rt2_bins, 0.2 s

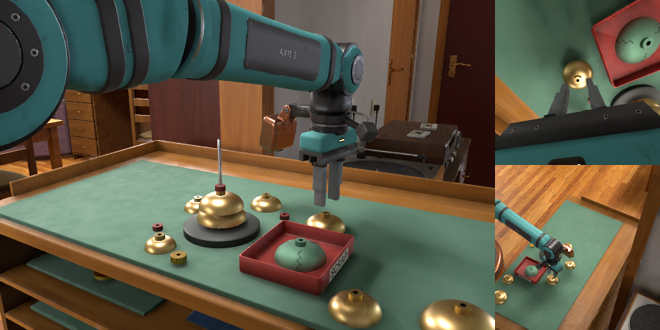R 829 -131 72, 0 0 -100, -96 29 0, 33. Camera 137 -337 341, 85 45 -28, 47 -88 -1

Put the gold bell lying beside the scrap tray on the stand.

0 128 128 117 128 128 128 179
